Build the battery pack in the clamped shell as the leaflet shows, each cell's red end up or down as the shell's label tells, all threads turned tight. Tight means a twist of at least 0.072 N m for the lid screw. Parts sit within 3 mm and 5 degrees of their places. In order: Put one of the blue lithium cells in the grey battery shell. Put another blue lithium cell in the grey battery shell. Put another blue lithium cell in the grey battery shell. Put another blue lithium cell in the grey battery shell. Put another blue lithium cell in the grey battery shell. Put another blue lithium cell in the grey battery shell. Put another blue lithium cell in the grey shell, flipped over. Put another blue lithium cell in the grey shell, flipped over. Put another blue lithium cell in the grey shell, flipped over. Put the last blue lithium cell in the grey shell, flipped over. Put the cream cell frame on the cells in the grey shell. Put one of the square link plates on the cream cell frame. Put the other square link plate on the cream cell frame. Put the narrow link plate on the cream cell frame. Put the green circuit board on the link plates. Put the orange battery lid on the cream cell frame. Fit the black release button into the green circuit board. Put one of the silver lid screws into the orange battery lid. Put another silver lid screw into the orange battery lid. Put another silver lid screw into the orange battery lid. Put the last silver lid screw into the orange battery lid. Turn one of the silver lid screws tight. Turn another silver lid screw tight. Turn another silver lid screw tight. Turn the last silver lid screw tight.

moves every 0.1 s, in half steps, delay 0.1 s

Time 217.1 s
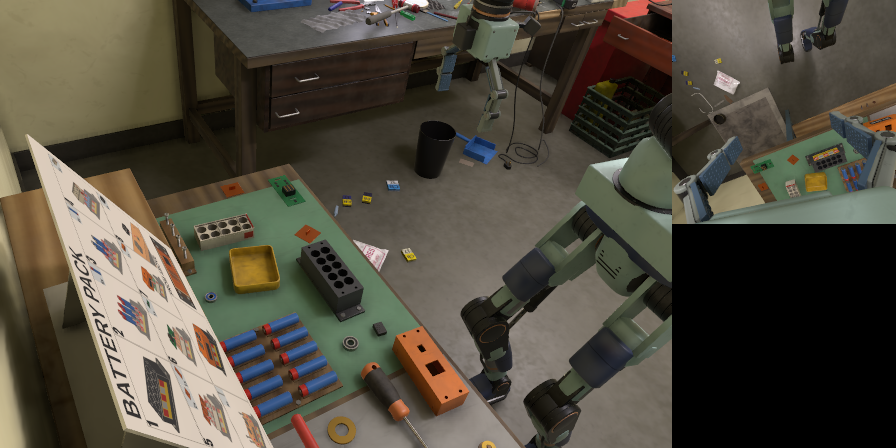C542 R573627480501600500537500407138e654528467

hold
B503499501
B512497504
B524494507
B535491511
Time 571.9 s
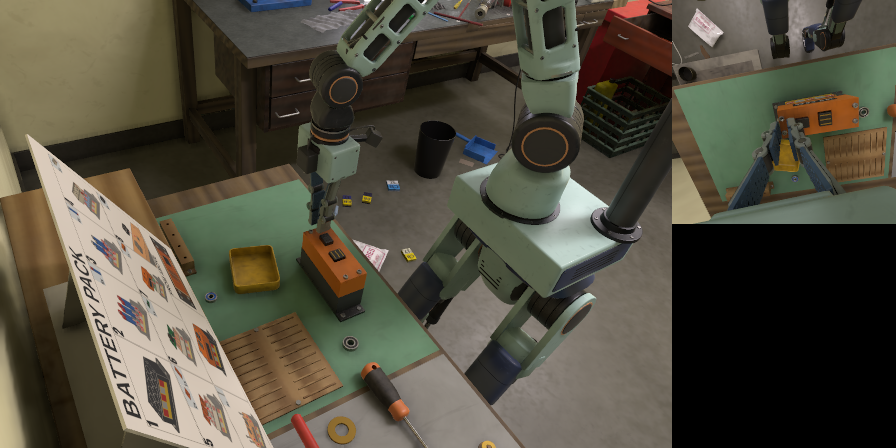C542 R511667441501600501574500433014e567533462

R504500502498382501500
R504498502500384500500
R505500504500382500500
R505500504500384500500
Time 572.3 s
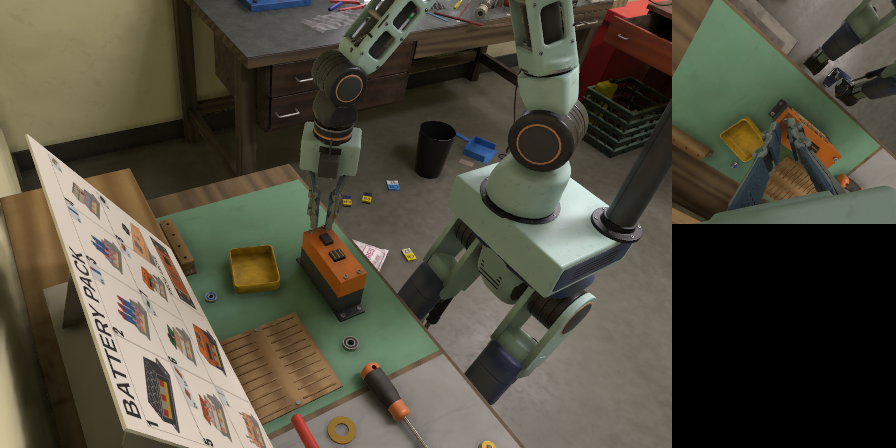C542 R511666442501600500599499514014e567534468

R507500503500384500500e499512543
R506500501500410500500
R501500502498456501500
R500500500498488501500
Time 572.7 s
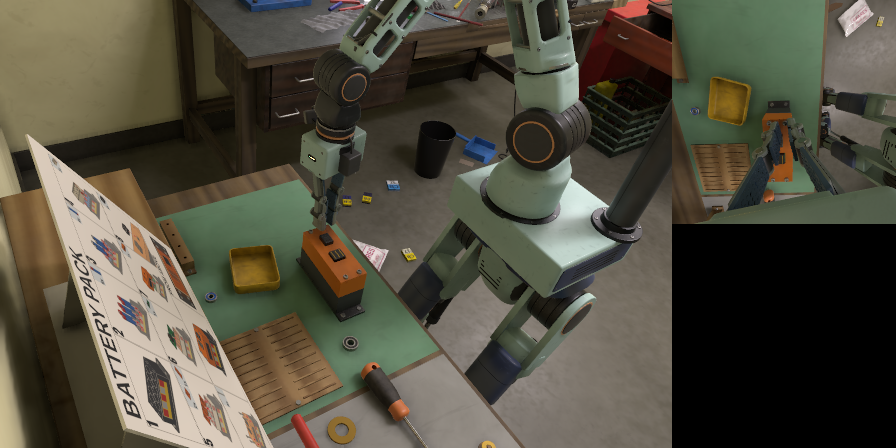C542 R512666442501600500564499577014e567536475

hold
hold
R498500501500496500500
R498502501500488500500
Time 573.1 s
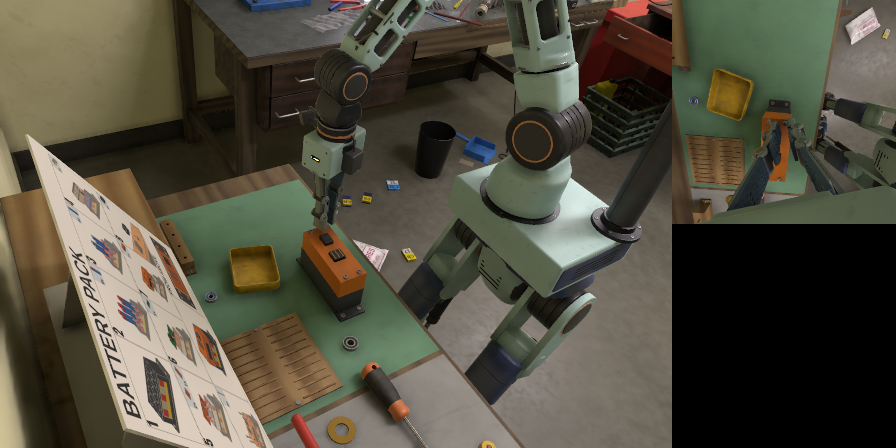C542 R513667442501600500563500578014e567536475

R498502501500476500500
R501504502500466500500
R502504503500464500500
R499506503498468501500
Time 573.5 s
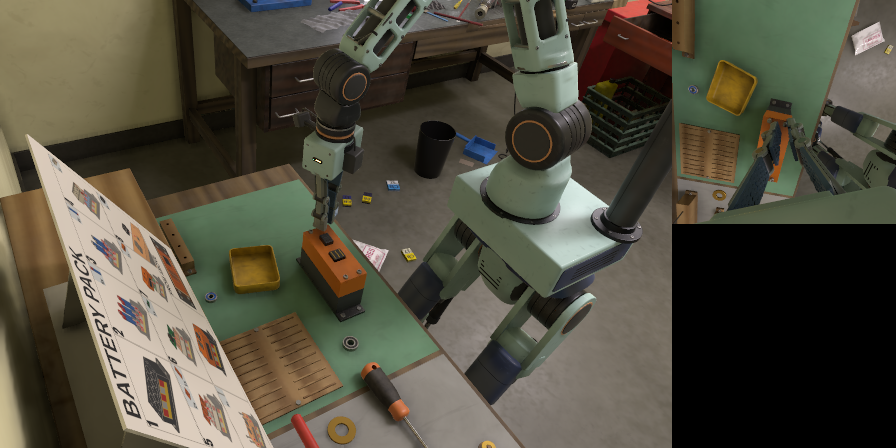C542 R512667443501600500549500587014e566537477

R499508503498478501500
R501512502500490500486
R500510500
hold
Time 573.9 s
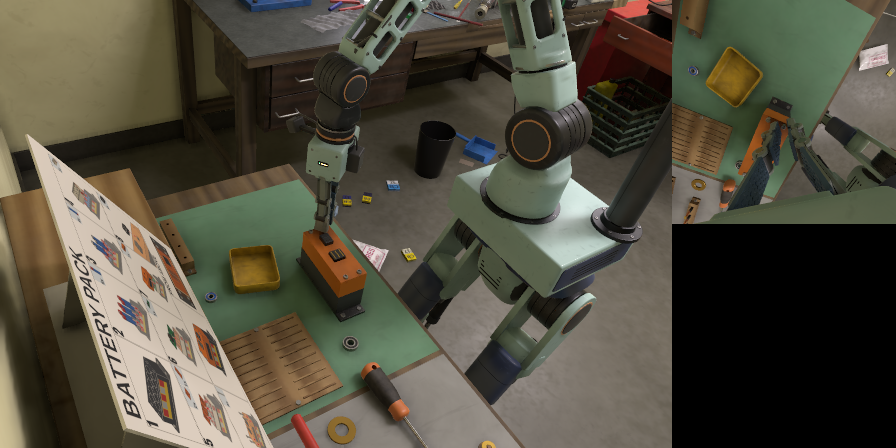C542 R512669443501600499533500594009e564539480

hold
R500500500500508500500
R500500500500548500500
R500502500502592499500
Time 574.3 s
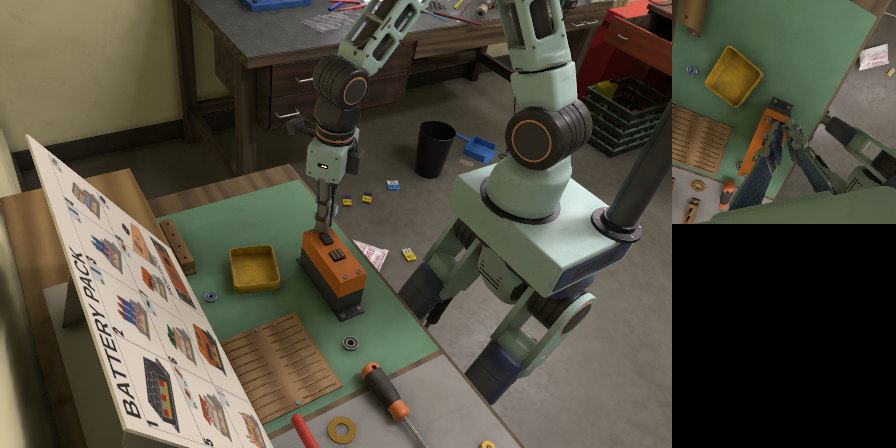C542 R512669443501600499540501592008e565538478

R498502501502614499500
R498502501501620497500
R498502501499618498500
R498502501502618499500e505490466
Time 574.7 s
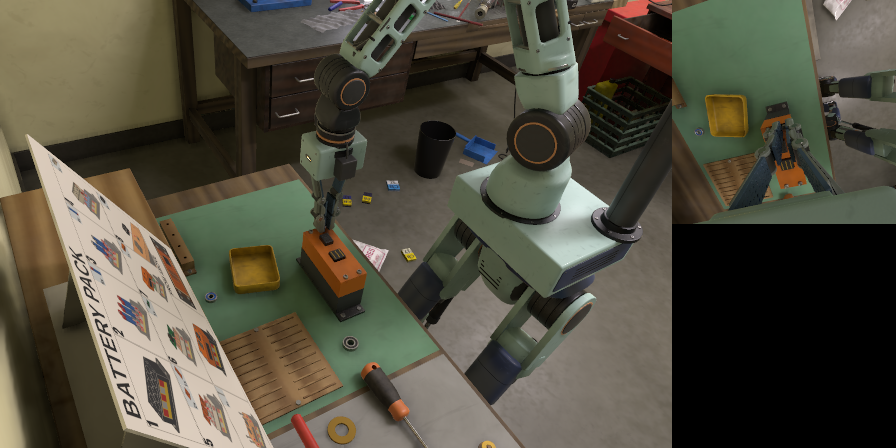C542 R512669443501600499595499532008e566535469

R498502501502618499500
R498502501502616499500
R498502501500620500500
R498502501500618500500
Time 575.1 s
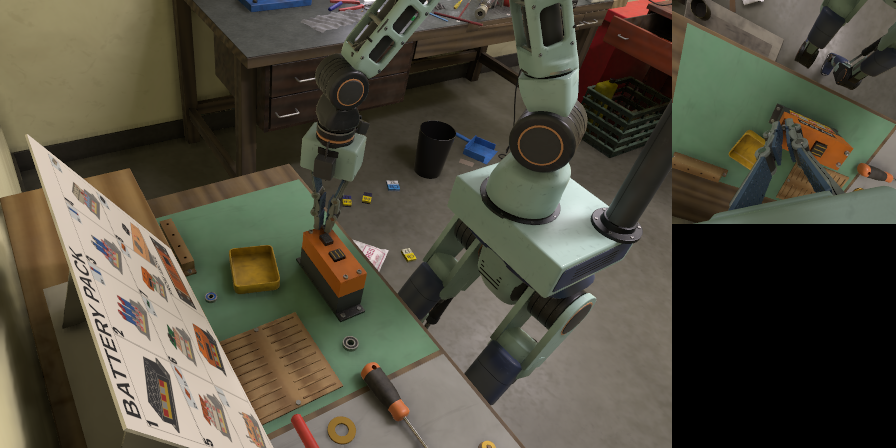C542 R513669443501600500590499457008e567534463

R498502501499618498500
R497502502499618498500
R497502502502616499500e499498484
R497502502502618499500
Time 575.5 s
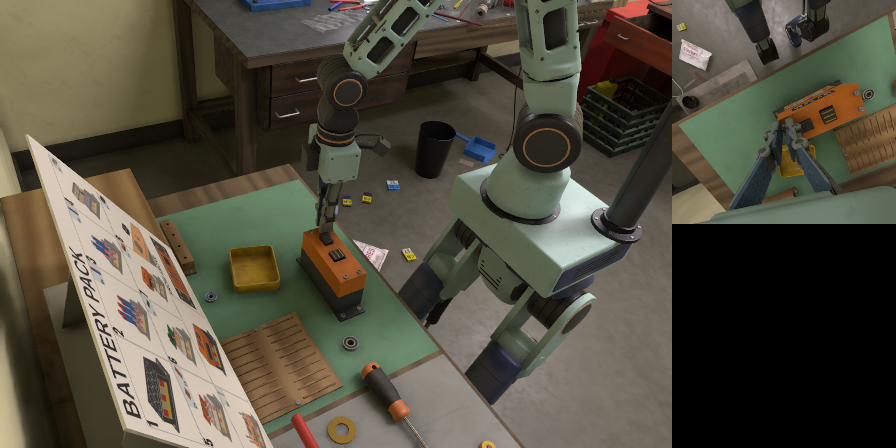C542 R513669443501600499513499401008e567533457

R498502504500620500500
R498502504500618500500
R498502504500620500500
R498502504502618499500
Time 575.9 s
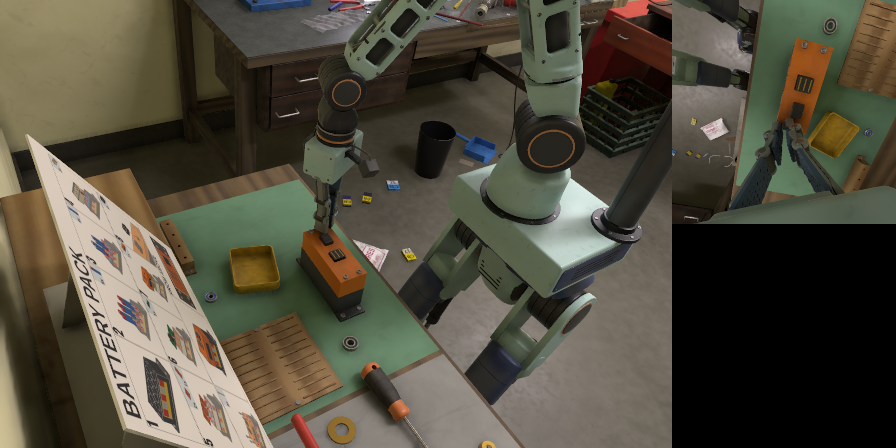C542 R513669443501600499431500427008e568532452

R498502504502620499500
R498502504502618499500
R498500504500620500500
R499500506500618500500e500500488
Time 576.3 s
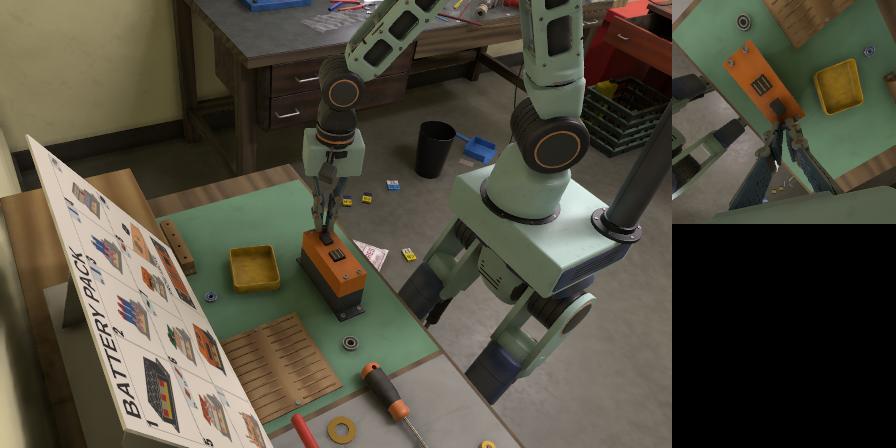C542 R513669442501600499400501508008e568532448

R499500506502618499500
R499500506502618499500
R499500506502620499500
R499500506502610499500
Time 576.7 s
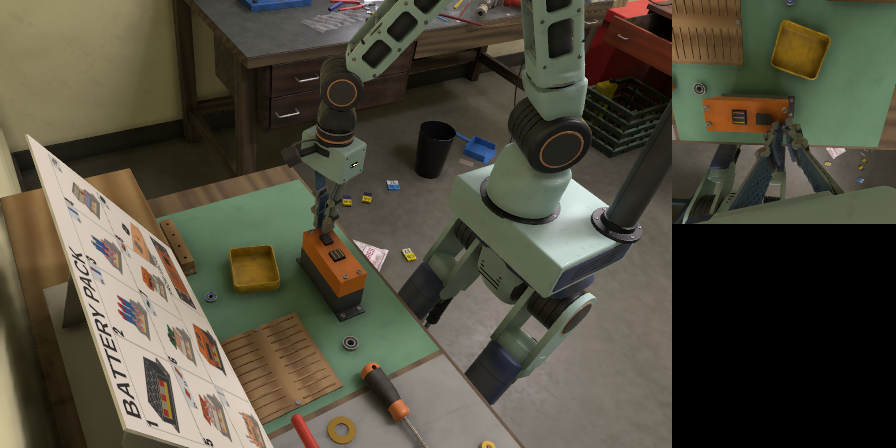C542 R513669442501600499434501575008e568532446

R499500506502570499500
R499500506503526501500
hold
hold
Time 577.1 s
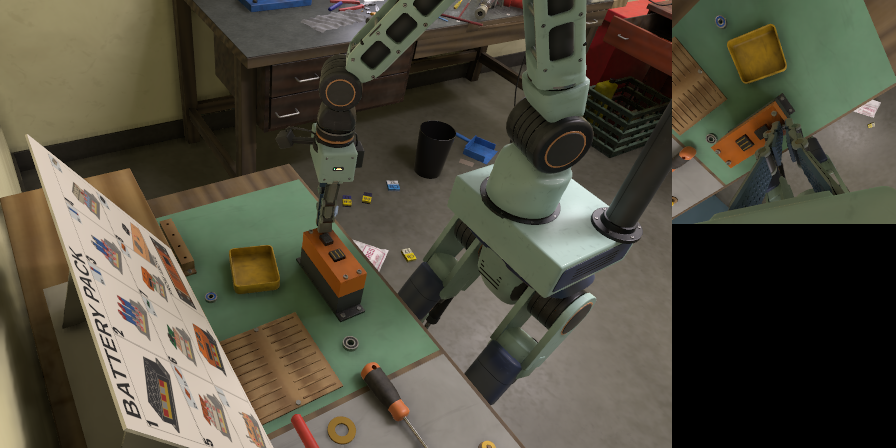C542 R513669442501600499482501598008e568532443

R499500506500498500510
R499500506500498500506
hold
hold
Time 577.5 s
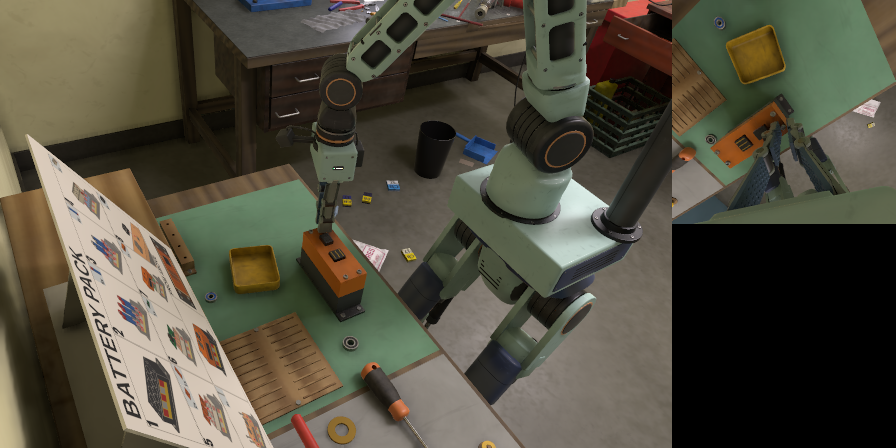C542 R512669443500600499482501598016e568532443

R500500500
R500490500
R500480500500492500500
R500482500500454500500
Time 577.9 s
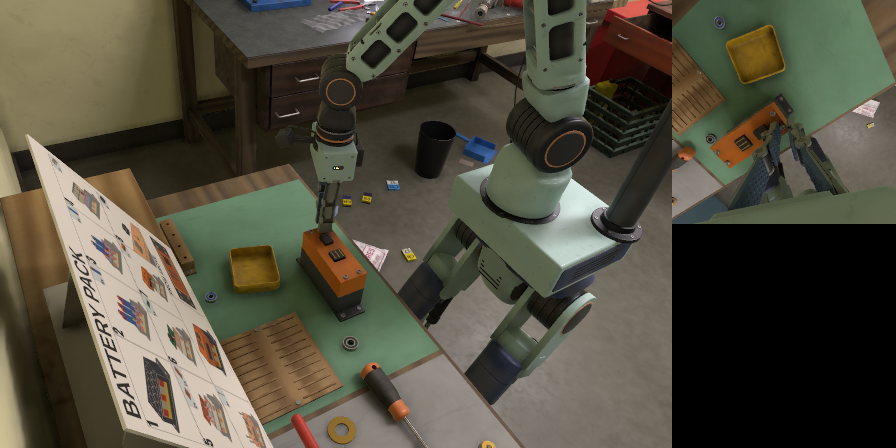C542 R512668443500600499481501598014e570531443

R500494500500412500500
R499500498501390502500
R500500500501388502500
R502500499500388500500e498500520
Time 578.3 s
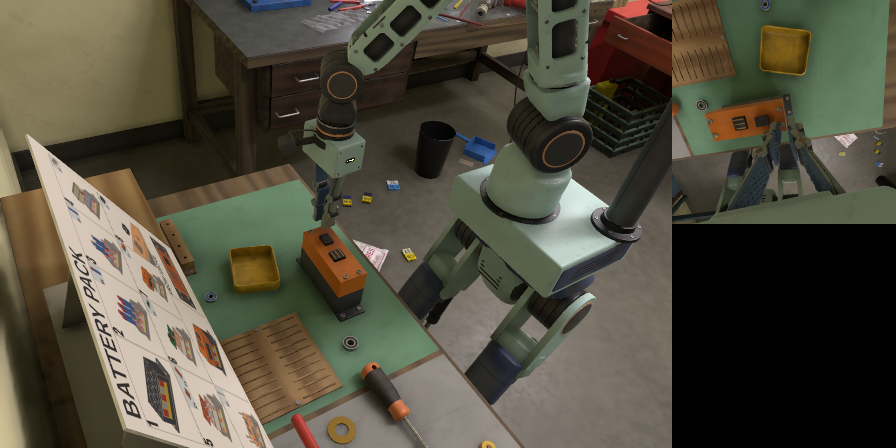C542 R512666443500600500425500567014e571531446

R500500500500388500500
R500500500500388500500
R500500500500386500500
R500500500500388500500
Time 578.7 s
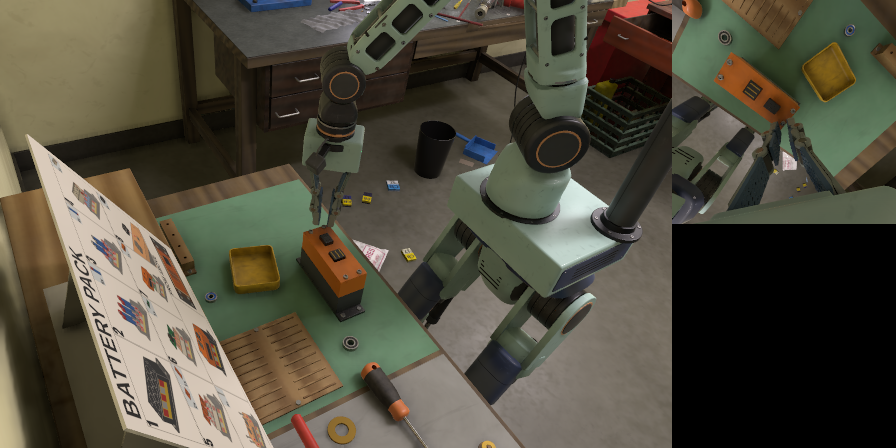C542 R512666443501600500401500489014e570531449

R500500500500388500500
R500500500500388500500
R500502500500388500500
R500502500498390501500
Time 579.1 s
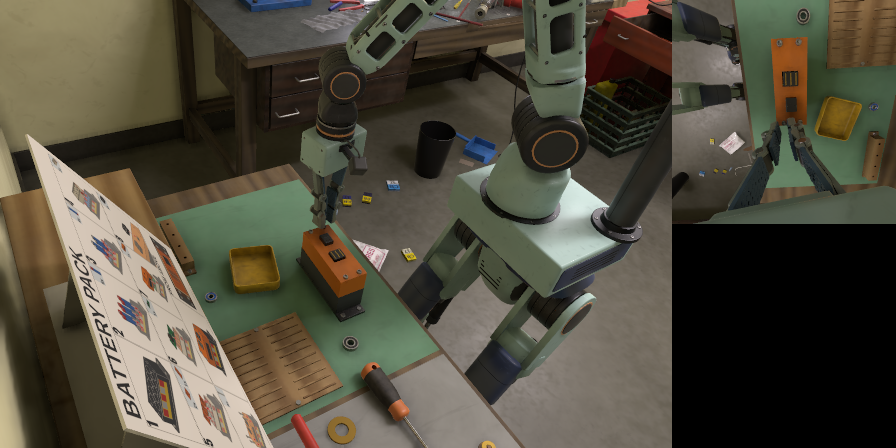C542 R512666443501600500441500419014e570531452

R500500500498386501500e500500522
R500500500501388502500
R500500500501388502500
R501500497500388500500
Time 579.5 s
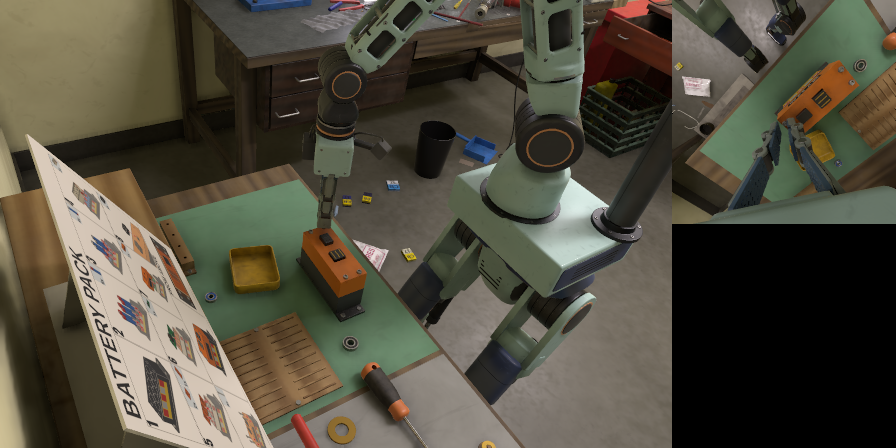C542 R512666443500600500522500402014e570531456

R500500500500388500500
R500500500501386502500
R500500500501386502500e500504526
R500500500500390500500
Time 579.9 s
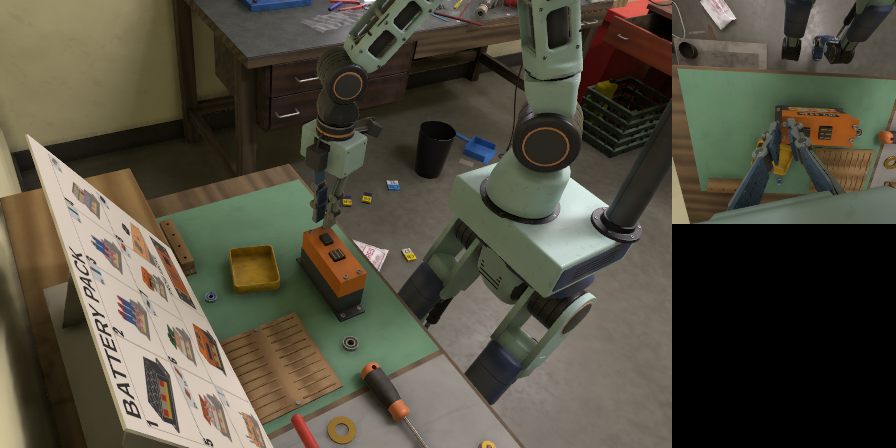C542 R512666443500600500582500443014e569532458

R500500500500388500500
R500500500498388501500
R500500500498388501500
R500500500501390502500
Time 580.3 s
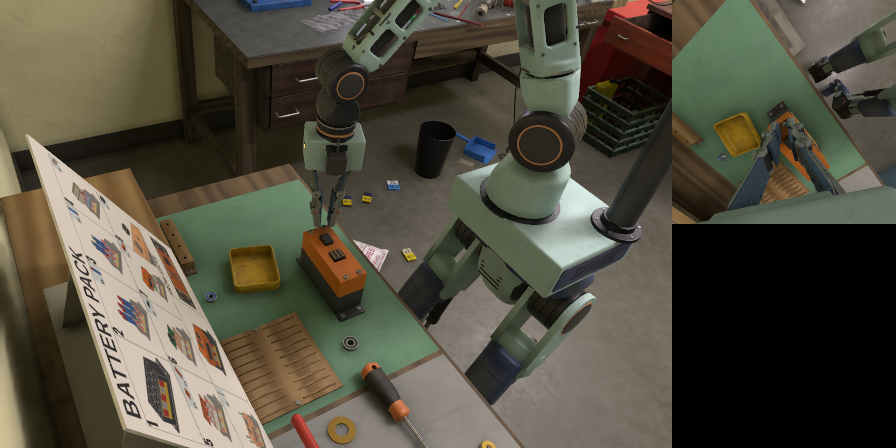C542 R512666443501600500597500523014e569533464

R500500500501388502500
R502500499500388500500
R500500500498388501500
R500500500499388503500
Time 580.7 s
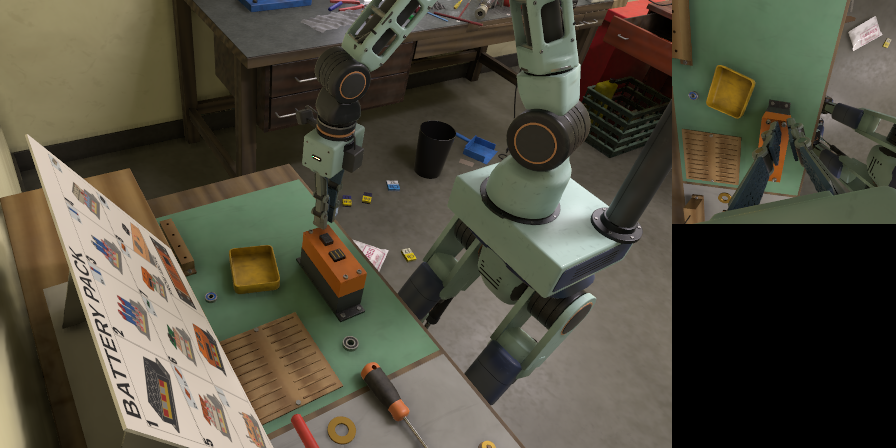C542 R512666443501600500539500592014e568535472

R500500500501394502500e494516546
R500500500500436500500
R498500501500476500500
hold
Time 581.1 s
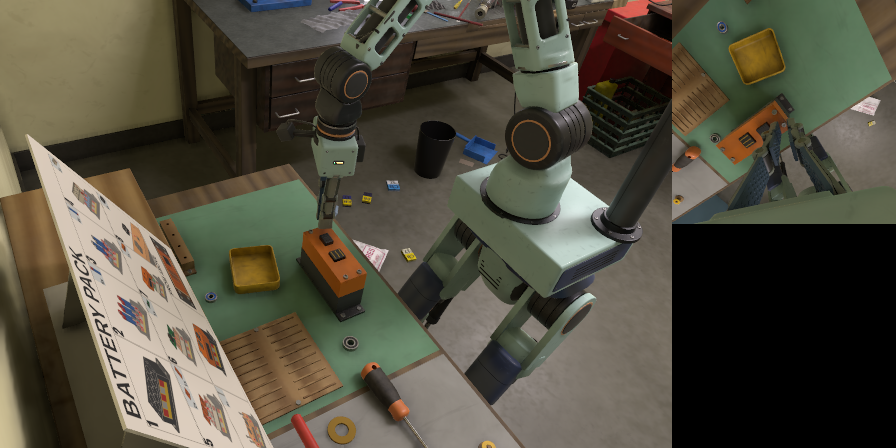C542 R512666443500600500481500598014e567538479

hold
hold
R501508497
R502514496502500499500
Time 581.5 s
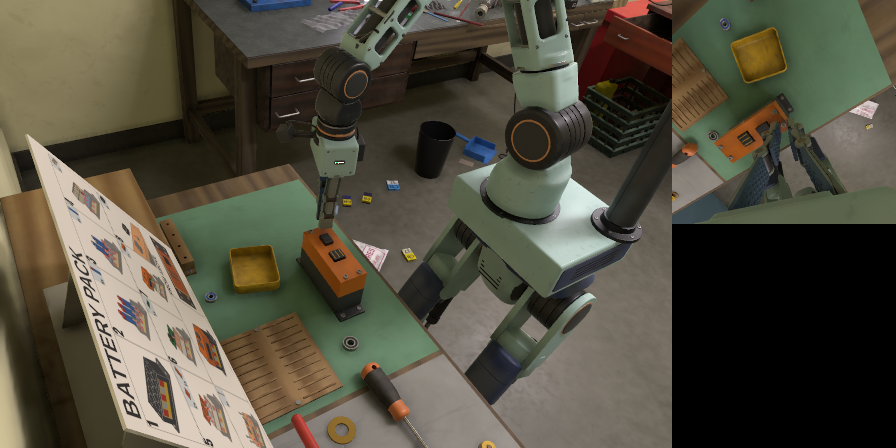C542 R512666443500600500479500598014e566538479

R501516497
R500514500500500500486
R500510500
hold
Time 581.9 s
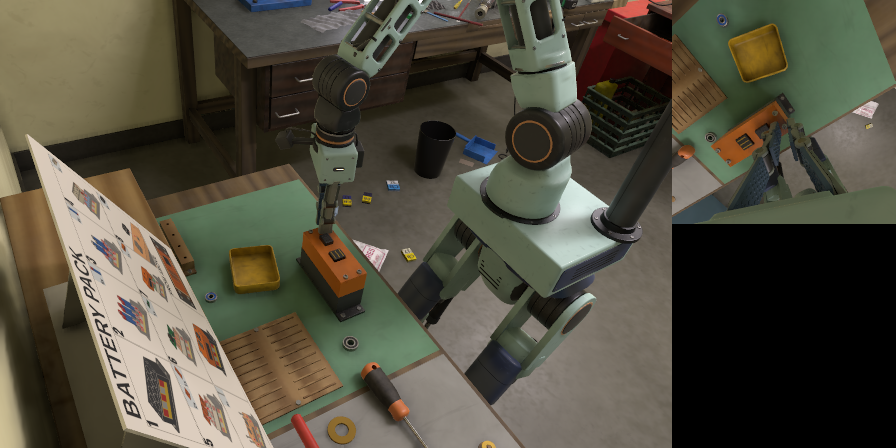C542 R512670443501600501479500598011e564539479

hold
R501500497500508500500
R501502497500548500500
R501502497500590500500
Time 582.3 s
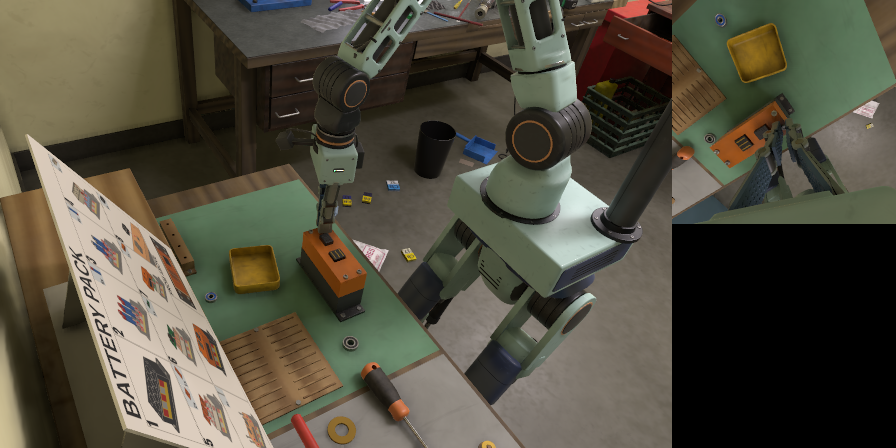C542 R512670443501600501486499599008e564538477

R499502498502608499500
R499502498502614499500
R501502497500612500500
R501502497500614500500
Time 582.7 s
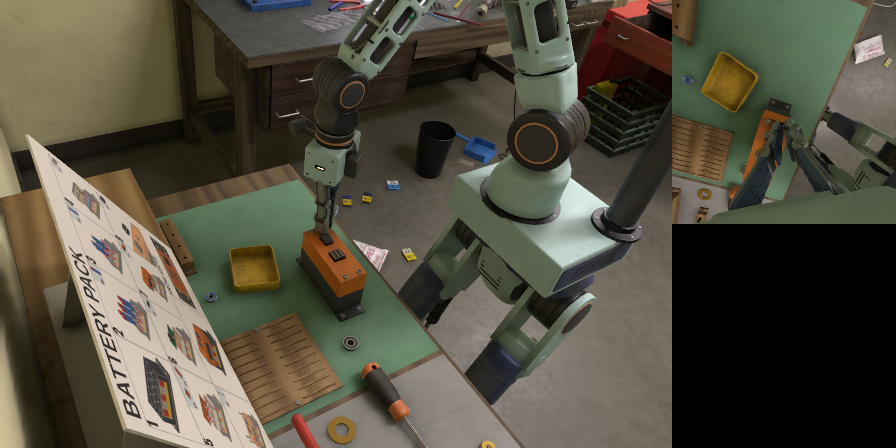C542 R512670443501600501561499579008e565535468

R501502497500612500500
R501502497500614500500
R501502497500612500500
R499502498500614500500
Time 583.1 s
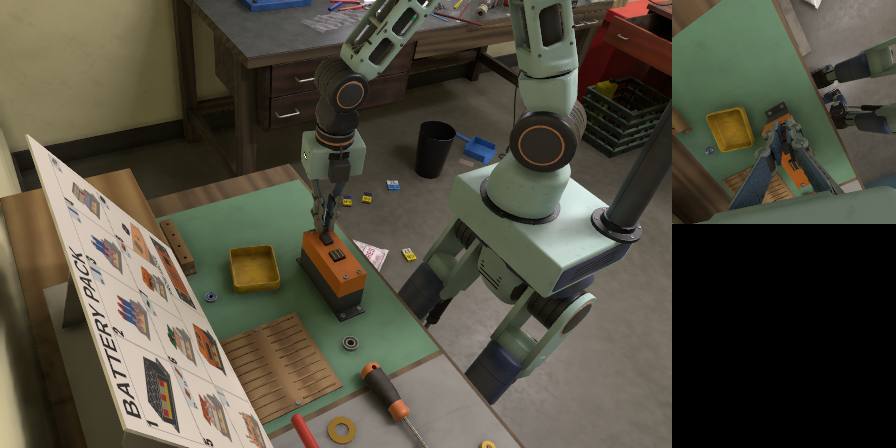C542 R513670443501600501600499507008e566533461

R501502497500612500500
R502502499500614500500e501498483
R502502499500616500500
R502502499500614500500
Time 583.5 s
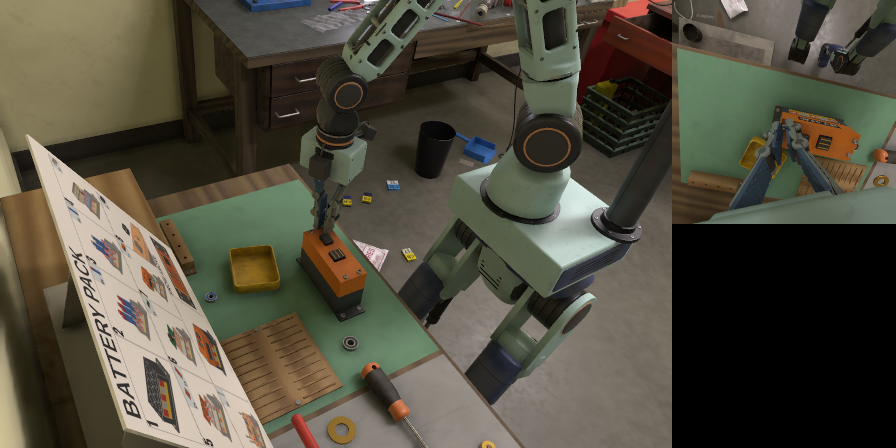C542 R513670443500600501572500431008e567533457

R502502499500614500500
R502502499500614500500
R502502499500612500500
R502502499500614500500
